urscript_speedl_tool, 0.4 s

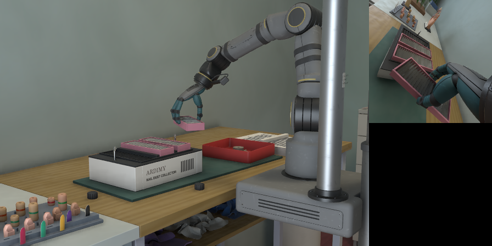R 11 235 1566, 1 100 0, -96 1 -27, 51, tips 13 8 104, 17 71 105, 3 72 105. Base. Camera 385, 0 15 99, 100 1 0

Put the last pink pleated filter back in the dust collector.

speedl(in_tool([0.120, 0.207, -0.019, 0.00, 0.00, -0.54]), a=5)
rq_move(140)
set_thumb([0.000, 0.000, 0.000])
set_index([0.000, 0.000, 0.000])
set_middle([0.000, 0.000, 0.000])
set_base([0.000, 0.000, 0.000])
